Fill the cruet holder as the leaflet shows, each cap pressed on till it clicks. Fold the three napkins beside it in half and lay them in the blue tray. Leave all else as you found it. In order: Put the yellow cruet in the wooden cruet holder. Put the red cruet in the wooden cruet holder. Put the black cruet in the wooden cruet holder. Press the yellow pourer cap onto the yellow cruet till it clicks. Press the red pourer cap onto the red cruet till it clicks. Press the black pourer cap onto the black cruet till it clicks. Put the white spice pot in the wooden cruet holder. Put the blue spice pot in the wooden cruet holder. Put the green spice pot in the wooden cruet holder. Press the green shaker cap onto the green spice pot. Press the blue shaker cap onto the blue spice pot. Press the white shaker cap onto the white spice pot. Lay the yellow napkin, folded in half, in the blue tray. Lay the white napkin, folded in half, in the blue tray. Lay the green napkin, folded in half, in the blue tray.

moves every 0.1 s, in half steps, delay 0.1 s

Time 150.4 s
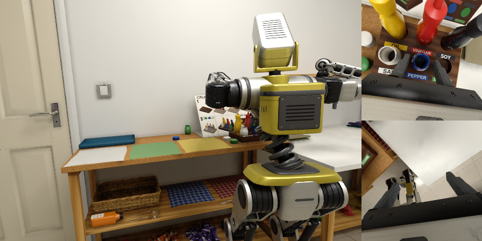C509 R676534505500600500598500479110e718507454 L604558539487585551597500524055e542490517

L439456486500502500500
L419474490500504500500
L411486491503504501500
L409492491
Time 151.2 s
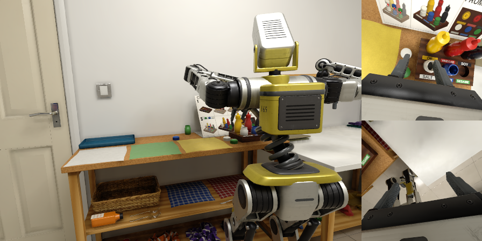C509 R676534505500600500598500479110e718508454 L571548535489584553598500520055e505483510

L409496510503504501500
L411498518503506501500
L413498524503508501500
L414498527503508501500
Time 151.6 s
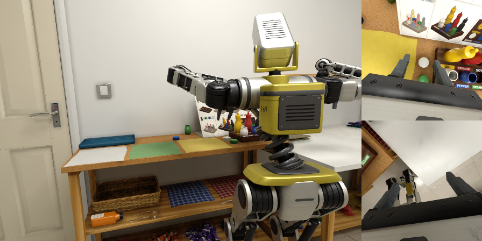C509 R676534505500600500598500479110e718508454 L552547537492583555599499516055e484487498

L413500530503508501500e424522426
L414500532503508501500
L414498532504508501500
L415498531504508501500
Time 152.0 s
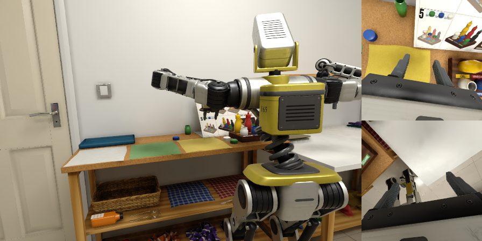C509 R676534505500600500598500479110e718508454 L533547543495582557600500510055e469493482

L415500529503508501500
L414502532503510501500
L415502536503510501500
L424508543504510501500
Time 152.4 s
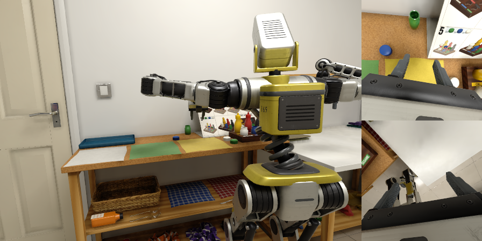C509 R676534505500600500598500479110e718508454 L515547550499581559600500503055e462500468

L435514554504514501500
L454524567504516501500e504500511
L476530577506516500500e511496534
L495536583508518499500e518496551
